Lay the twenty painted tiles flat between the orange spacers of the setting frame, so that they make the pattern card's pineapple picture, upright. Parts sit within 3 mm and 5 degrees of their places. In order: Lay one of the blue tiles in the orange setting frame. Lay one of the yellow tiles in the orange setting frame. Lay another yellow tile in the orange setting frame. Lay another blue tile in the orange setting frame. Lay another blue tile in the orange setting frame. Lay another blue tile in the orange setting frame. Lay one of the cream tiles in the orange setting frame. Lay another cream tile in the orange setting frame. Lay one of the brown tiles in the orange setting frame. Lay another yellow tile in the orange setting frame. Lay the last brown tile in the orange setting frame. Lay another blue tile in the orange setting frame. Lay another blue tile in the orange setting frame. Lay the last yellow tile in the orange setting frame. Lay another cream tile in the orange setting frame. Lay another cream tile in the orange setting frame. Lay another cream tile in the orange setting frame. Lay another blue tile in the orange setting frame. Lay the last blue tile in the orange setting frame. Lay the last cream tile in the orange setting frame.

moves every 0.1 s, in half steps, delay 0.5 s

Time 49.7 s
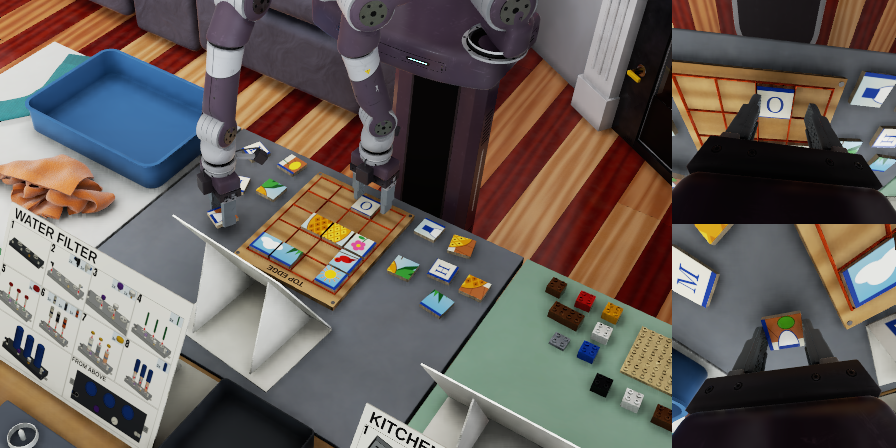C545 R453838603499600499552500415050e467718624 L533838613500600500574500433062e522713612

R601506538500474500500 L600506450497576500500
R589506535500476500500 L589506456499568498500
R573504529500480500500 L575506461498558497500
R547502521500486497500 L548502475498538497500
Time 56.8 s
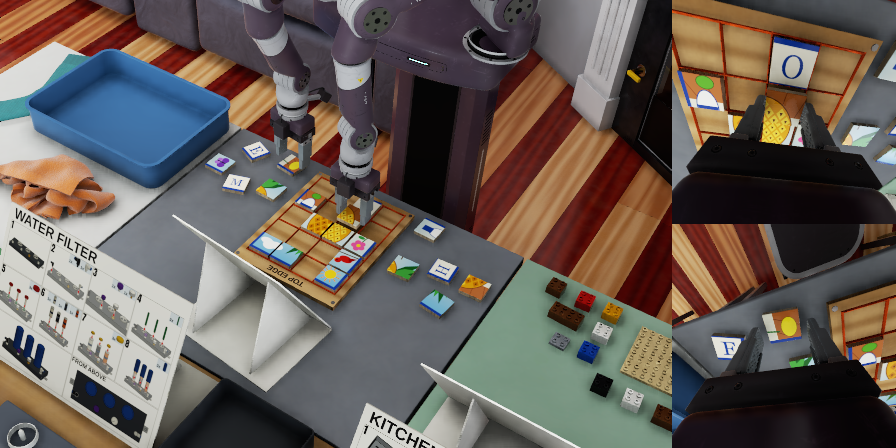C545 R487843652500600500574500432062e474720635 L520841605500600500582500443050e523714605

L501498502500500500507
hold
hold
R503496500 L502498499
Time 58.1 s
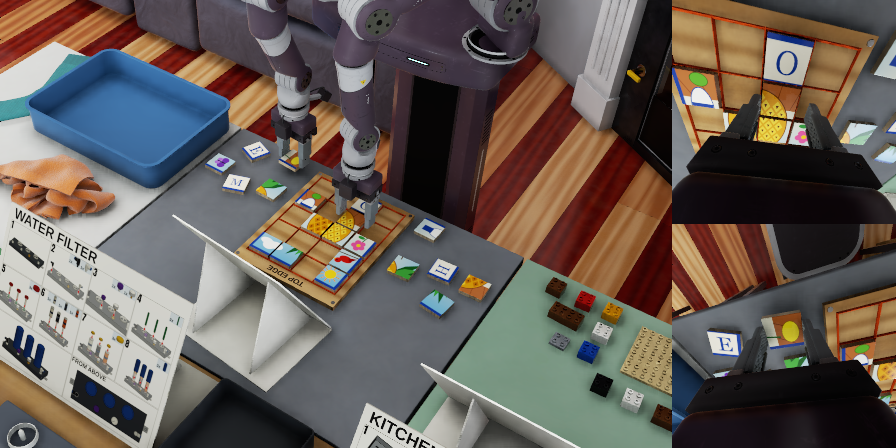C545 R490838648500600500582500443050e484713628 L523838600500600499582500443062e526711599

R574504407499418498500 L567502412499506498500
R573504406499420498500 L567506412499506498500
R574504407500422497500 L565506412
R566504418500428500500e548516478 L557504422500504500500
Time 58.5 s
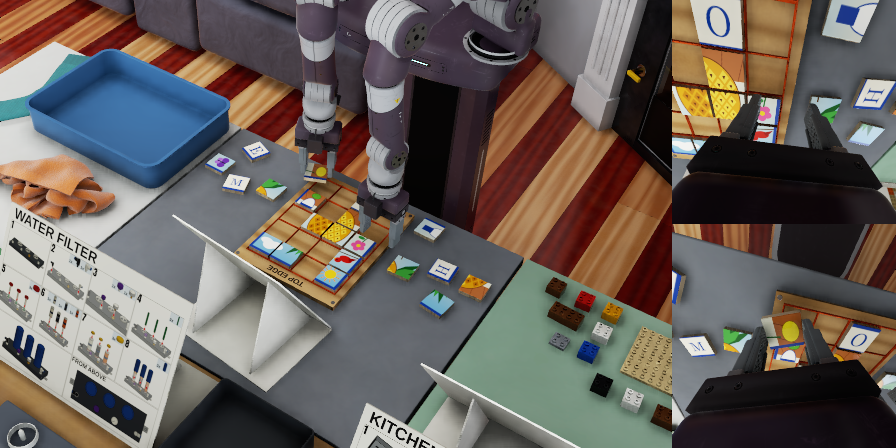C545 R504835631499600501599501489050e503709621 L536836583499600500580501440062e537709584

R554502431498440501500 L548504436500504500500
R536502457497460500500 L531500458498504501500
R518500477499480498500 L516498478
R505498494499492498500 L505498494
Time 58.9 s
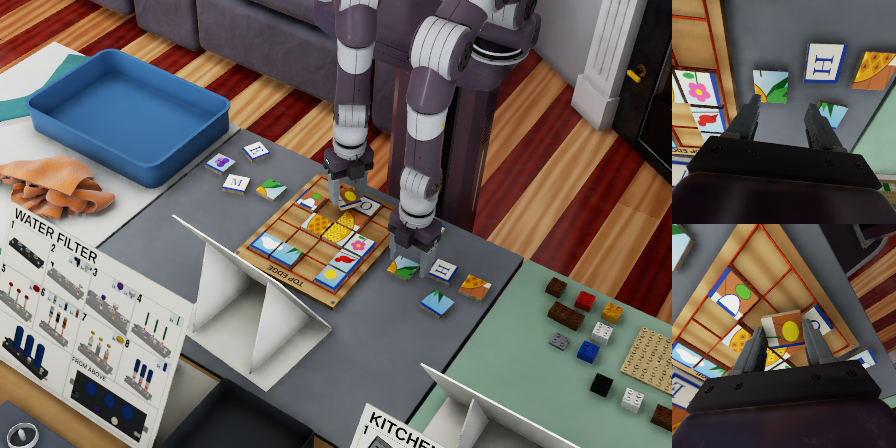C545 R522836609500600500584500554050e522710616 L552837561500600500576500436062e558711567

hold
hold
hold
hold
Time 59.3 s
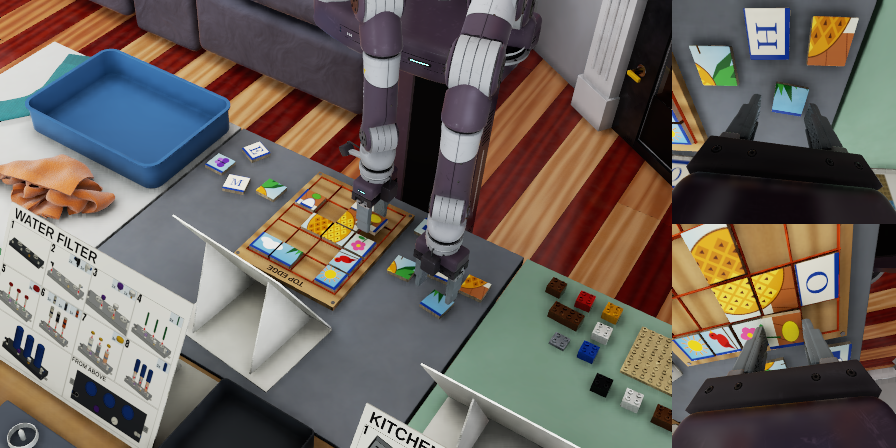C545 R532836596499600500558500581050e528712614 L561838549499600500575501433062e566712562

hold
L496498505
hold
hold
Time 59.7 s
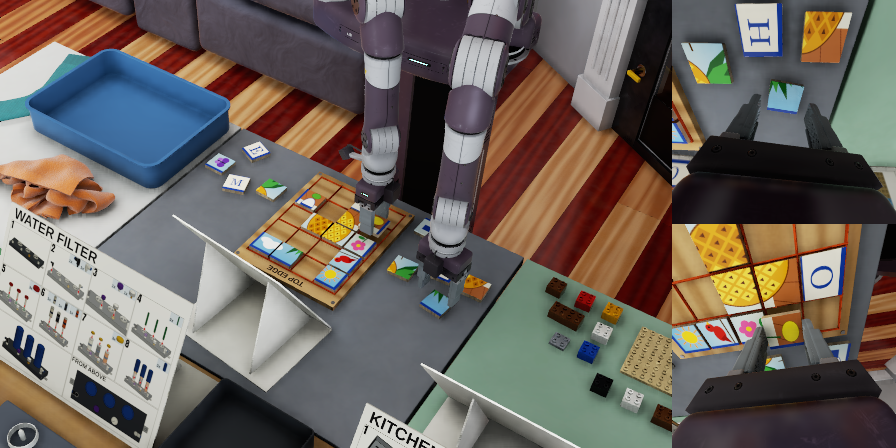C545 R533836595500600500556500583050e528712614 L562838548500600500575500433062e566713562

hold
hold
hold
hold
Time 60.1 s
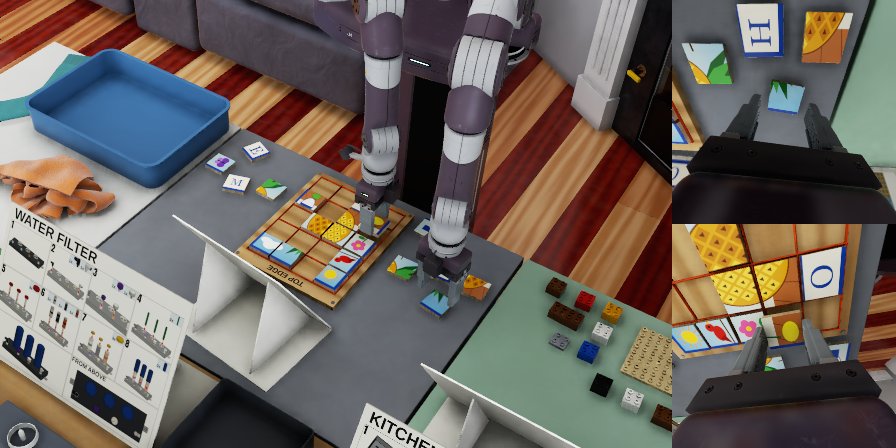C545 R533836595500600500556500583050e528712614 L561838549500600500575500433062e566713562

R501510504 L501514502
R502520506 L503530500
R502522506 L503532500499498498500
R501516504 L503524500
R499508506 L501512502
R501502504 L500504503
R500500503
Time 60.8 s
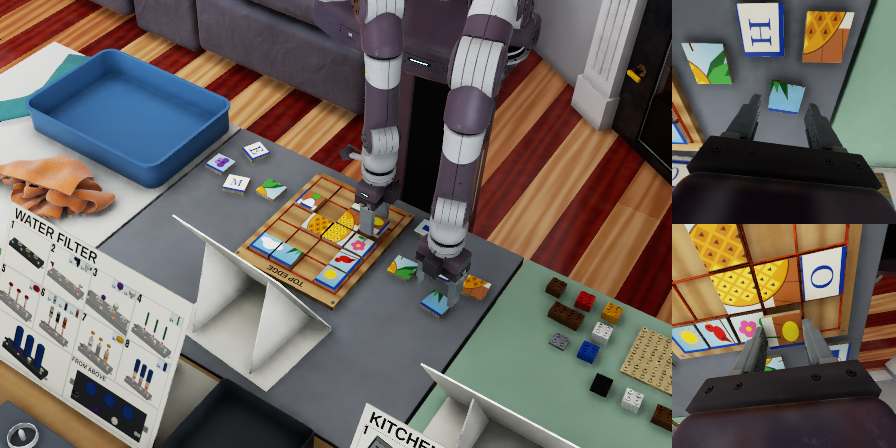C545 R533838596500600500556500583050e528715614 L562840549500600500575500433062e566716562

R498498501500500500510 L500498503500502500484
R498498501500500500507
hold
hold
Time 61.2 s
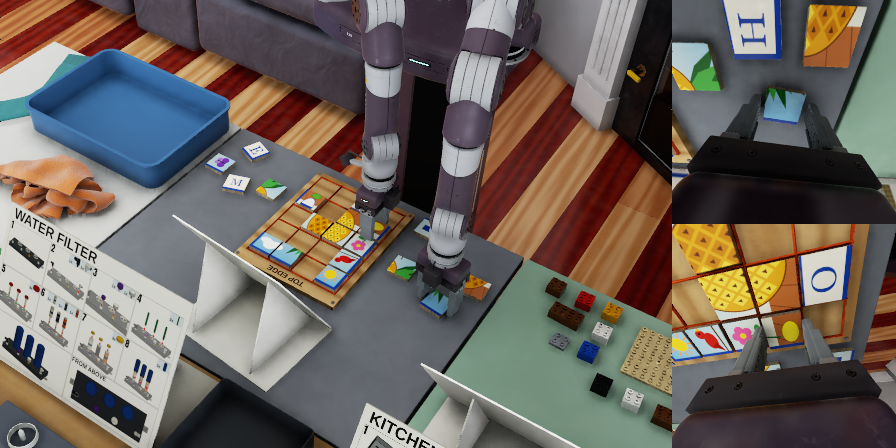C545 R533841596500600500556500583050e528717614 L562845548500600500575500434062e566720561

L500494503
R498490504 L497480502
R493482507500500500505 L491464504500498500500
R471478521 L466456515
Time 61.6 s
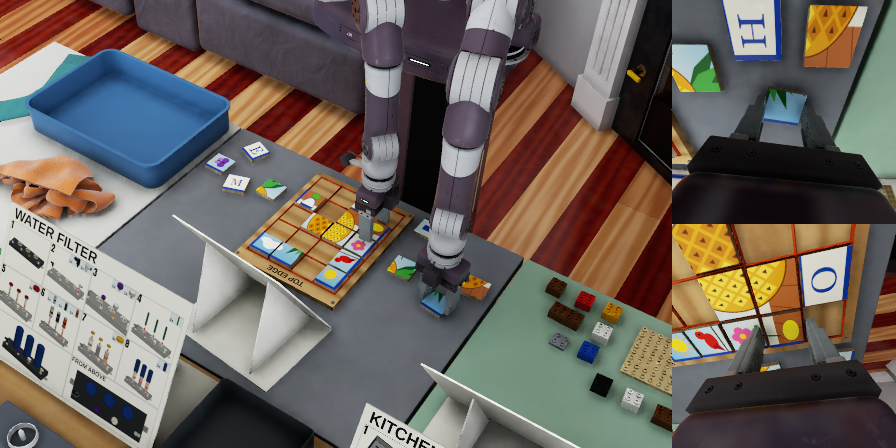C545 R533841596500600500556500583057e528717614 L562845548500600500575500433050e566720561

R445478537 L436458524500496500500
R423482548500502500500 L412468531500496500500
R410490557e429484497 L400480535500496500500e461490521
R407494559500502500500e420492501 L394490537500494500500e427502550
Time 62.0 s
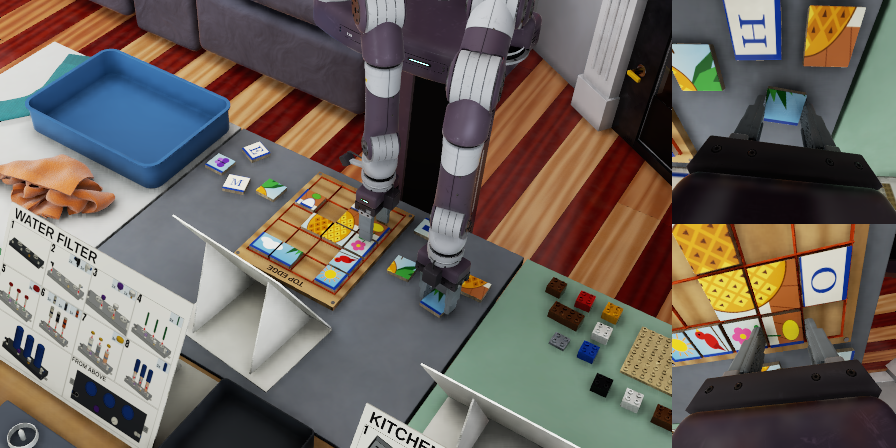C545 R533840596500600500556500583057e528715614 L562843548500600500575500434050e565716562

R408498557e414496508 L389496538500494500500e427510553
R407500559e406502513 L390500539500494500500e429516549
R407502559501502502500e403504516 L392502538501494502500e434516542
R409506558 L394506537501494502500
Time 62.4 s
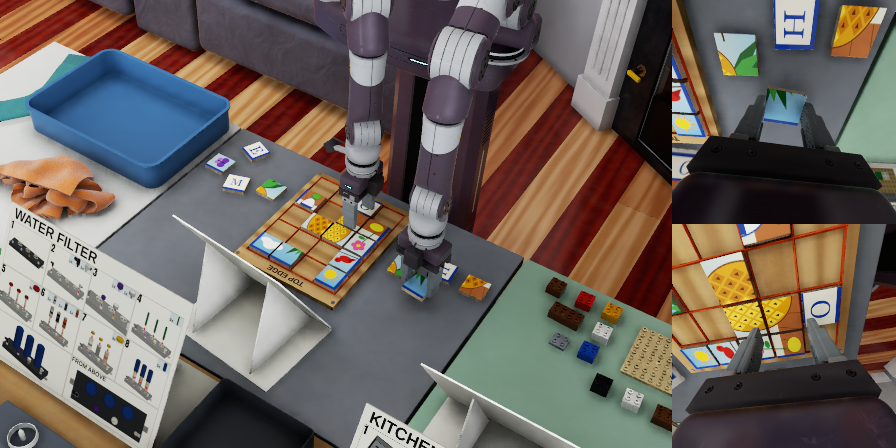C545 R519836604500600500557500582062e516710613 L547835554500600500577499436050e552710569

R410506557500502503500 L395506536500494503500
R421504552500502503500 L406504533500496503500
R434504545 L419502528
R458502528 L450502519501498502500
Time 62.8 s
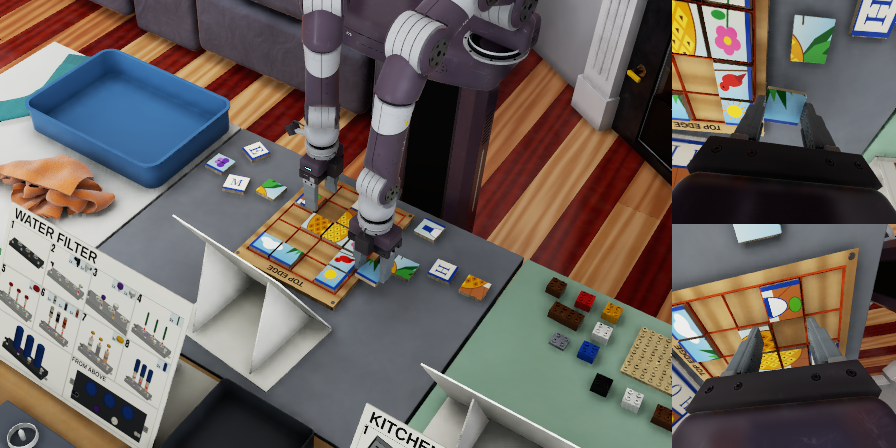C545 R499836617501600500558500582062e495710616 L523835561501600500580499440050e537712580

R479500512 L476500508
R494498505 L491500501
hold
hold
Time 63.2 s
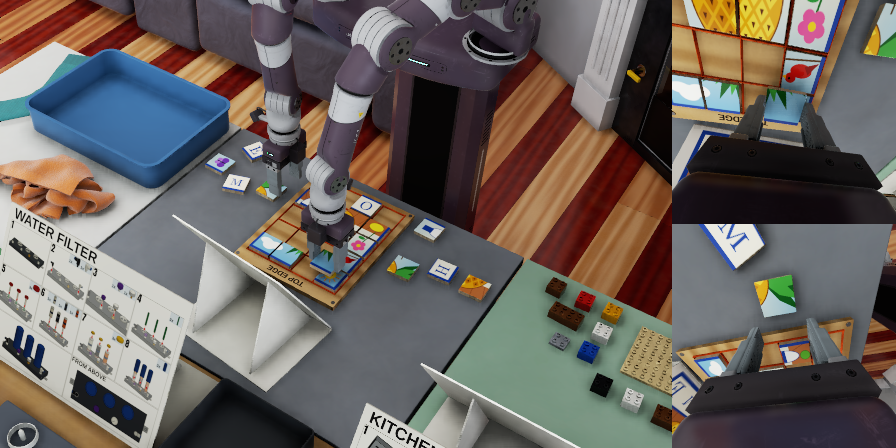C545 R482837627501600499559500581062e479711622 L504836568501600500582499442050e528716587

hold
hold
hold
L504498499
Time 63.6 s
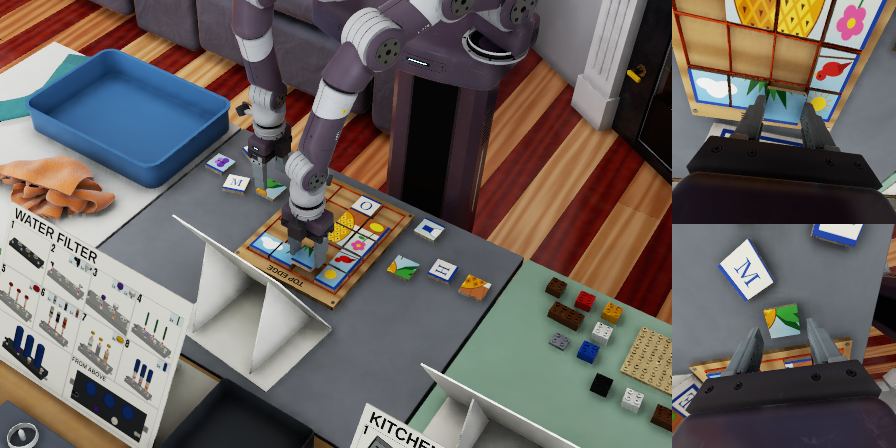C545 R476838631500600500559500581062e472712626 L496836571501600500582500443050e525719590

R502498499
hold
hold
hold
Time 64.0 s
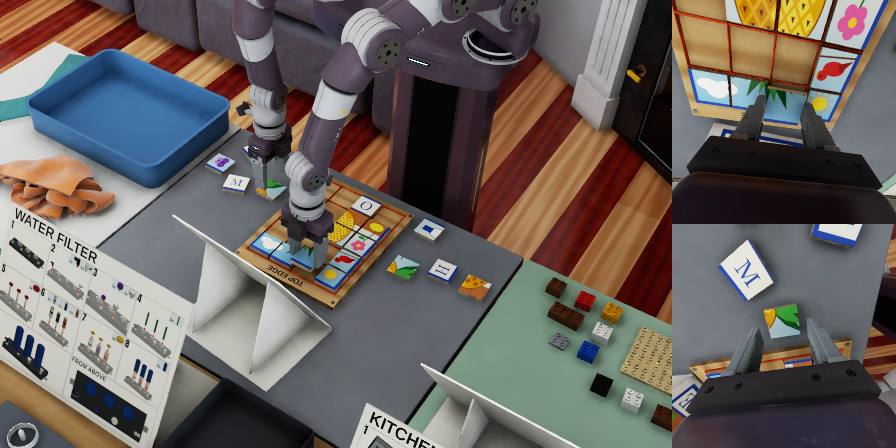C545 R476838631500600500559500581062e472712626 L496836571501600500582500443050e525719590

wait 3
R503516500 L503508500498498501500
R501532502 L504518499
R500534500 L503520498
R500526500 L502514499
R501514502 L503508500
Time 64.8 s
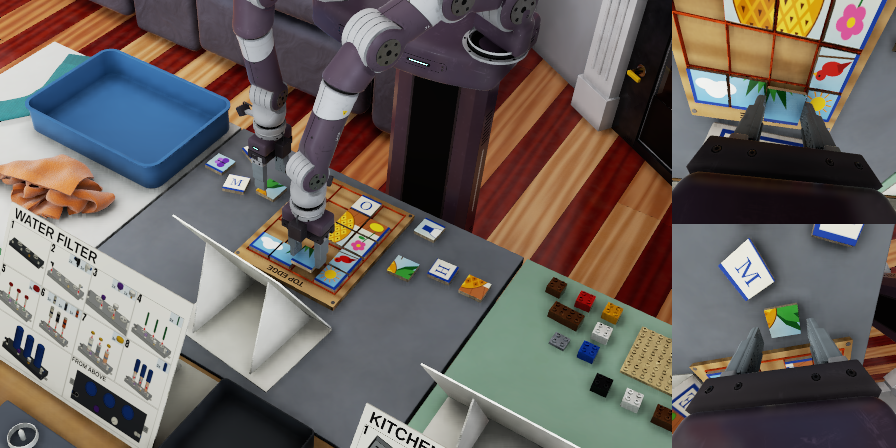C545 R476838631500600500559500581062e472711626 L497836570501600500582500443050e525719589

R501504502
L501500502
R503500500500502500484 L501498502500500500510
L503498500500500500507
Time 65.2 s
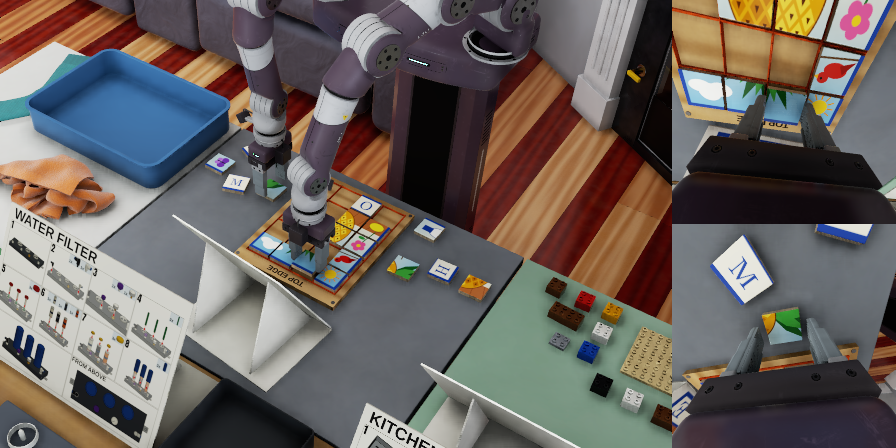C545 R476844631500600500559500581062e472719625 L497840570500600500583500444050e525723589

hold
hold
R501494502 L501498502
R503480500 L503490500
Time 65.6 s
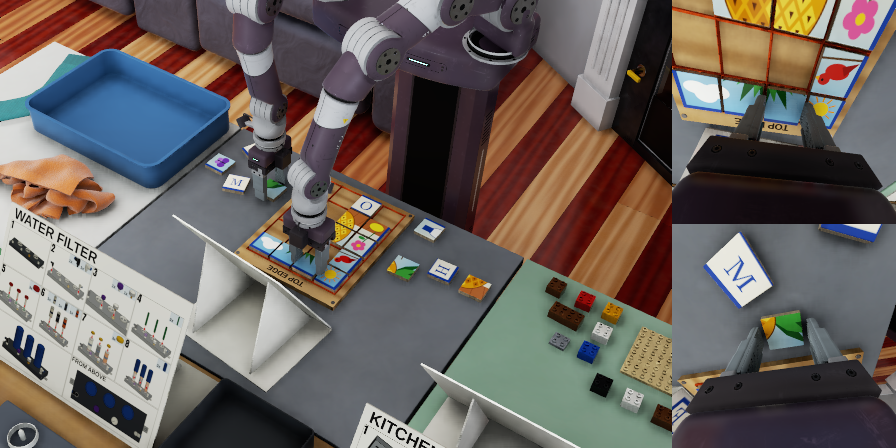C545 R476846631500600500559500581062e472719625 L497841570500600499583500444051e525723589

R503464498500506500500 L507480500498496501505
R506456488500528500500 L528476497498484501500
R512458476500550500500 L549478497500474500500
R517468468500568500500 L568484495502466499500
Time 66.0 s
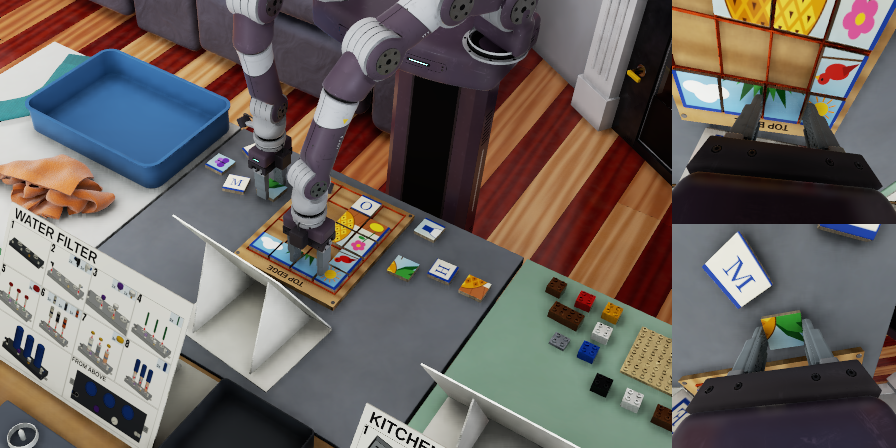C545 R476846631500600500560500580050e472719625 L497841570500600500583500444057e525723589

R518480463502580499500 L579490493502458499500
R518490460502584499500 L582494490500456500500
R518496460500584500500 L582496490500456500500
R519500462497584500500 L581498493500456500500
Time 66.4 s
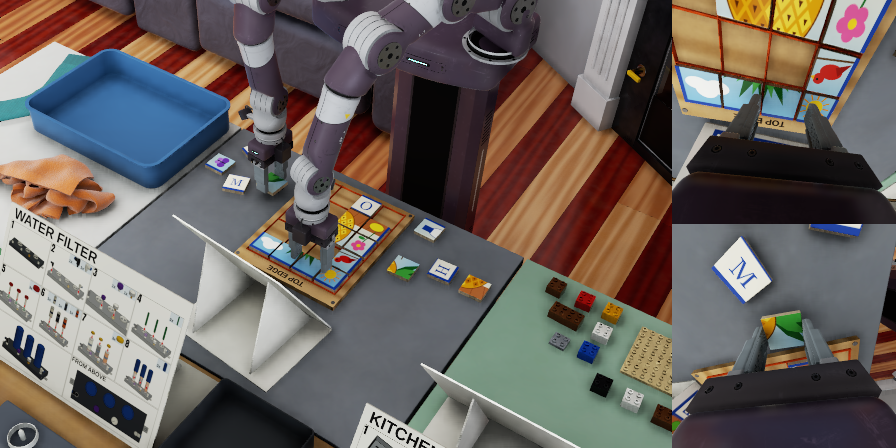C545 R476838629500600500571500571050e475711624 L501837569500600499587500451062e528717588

R518498463497584500500 L581498493500456500500
R518498463499584498500 L580498492502458499500
R519498462500586500500 L582498490500456497500
R518500463500586500500 L582500490499456498500
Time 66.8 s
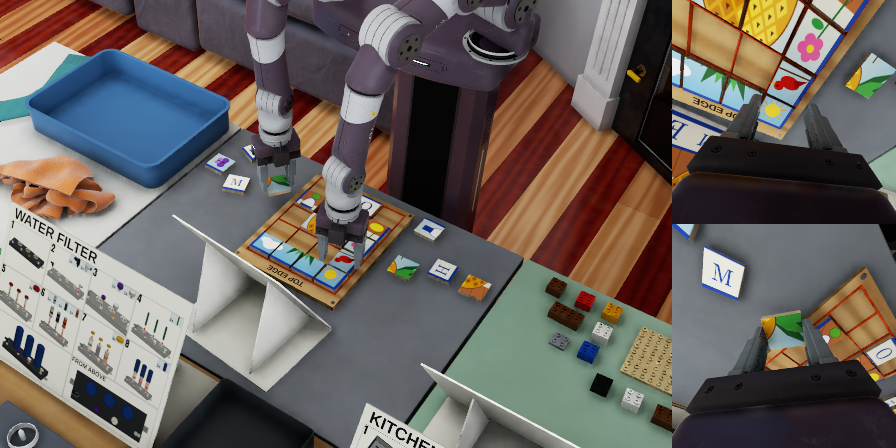C545 R480835620500600501598500518050e481708620 L518836567499600499598500480062e536712582

R516500461498586501500 L581500493500458500500
R516500461498584501500e515504472 L580502494500458500500e564502483
R516500461499584498500e508502484 L579502493500456500500e562504477
R518502460499584498500 L579502493500456500500
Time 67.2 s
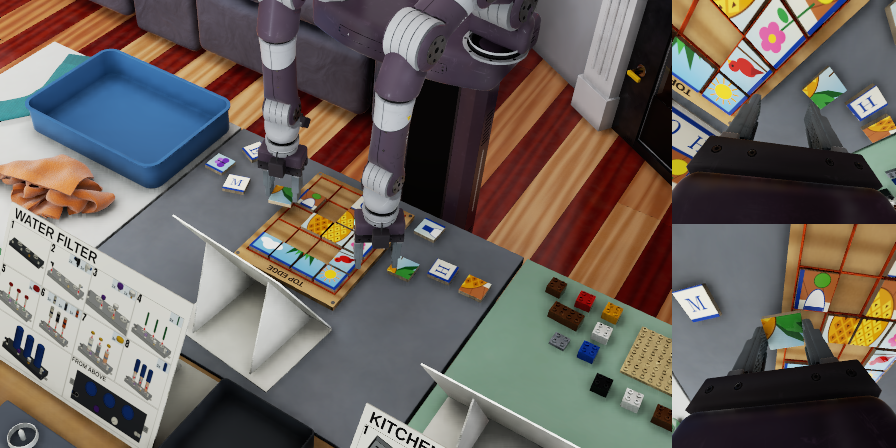C545 R484835612500600500590500455050e487708617 L535836565499600500599501513062e546710575

R518502460500584500500 L581504493500456500500
R518502460500584500500 L580504492500458500500
R517502458498582501500 L579504493500458500500
R512500462500572503500 L567502494499462498500
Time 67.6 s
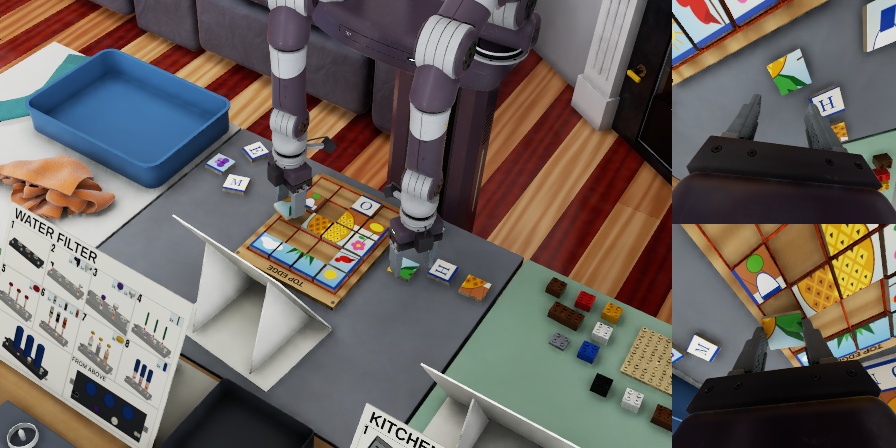C545 R489835604500600500544500410050e491709612 L553836563500600500590500544062e559710570

R510500466501562502500 L557500494499468498500
R506500474503540500500e515512511 L538500498499480498500
R501498484502520503500e512510513 L517500500499490498500e515502489
R498498497e508504514
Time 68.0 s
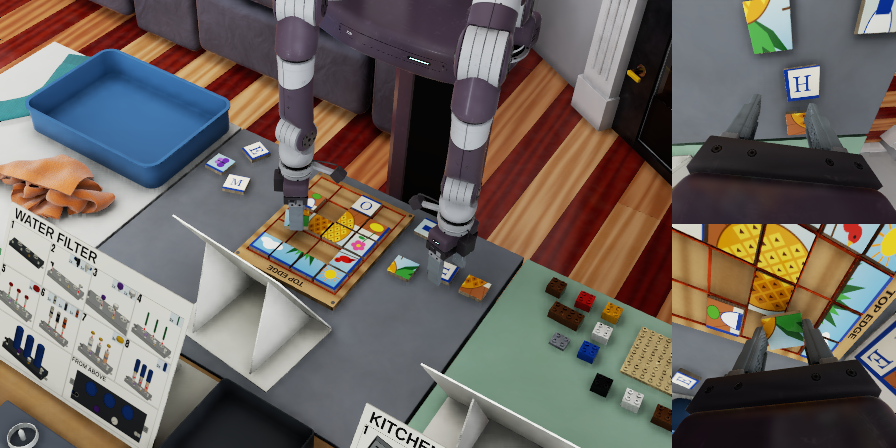C545 R493836595501600500481500402050e494710606 L571837561499600500570500571062e575711564

hold
L500496500
hold
hold
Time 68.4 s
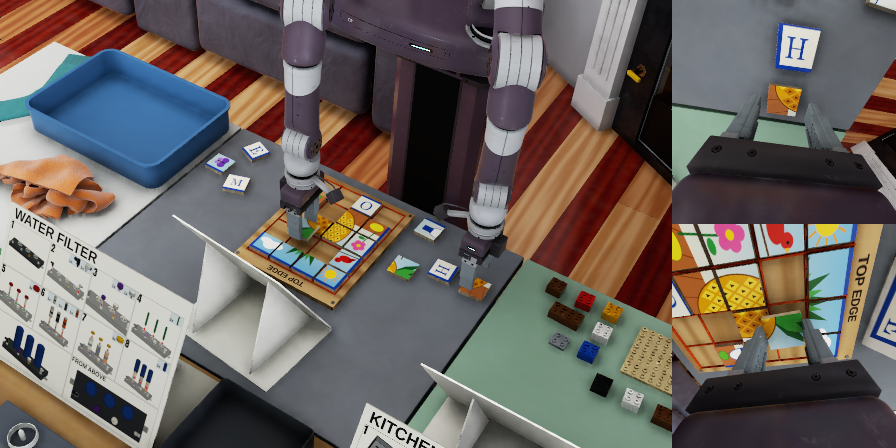C545 R495836590502600499447500415050e496711605 L582837560499600500555501584062e582711563

L498498501
hold
L497498502
R498498504 L495498504
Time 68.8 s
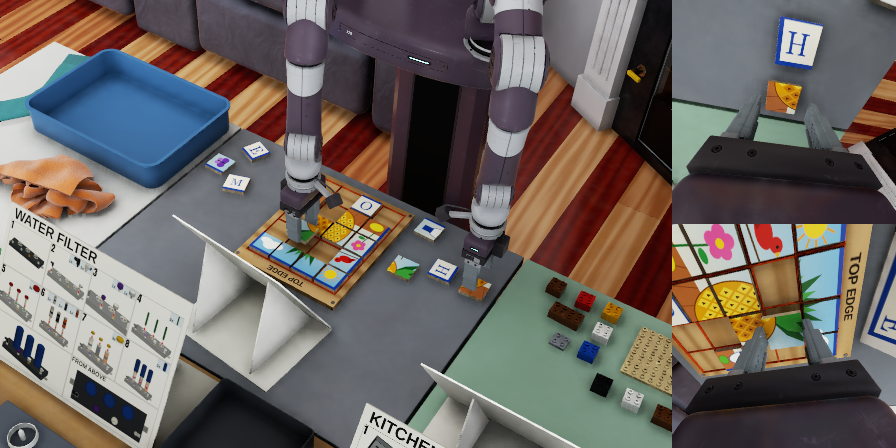C545 R495836589500600500443500418050e497712606 L582837560500600499553500584062e583711562

hold
L500496503
hold
hold
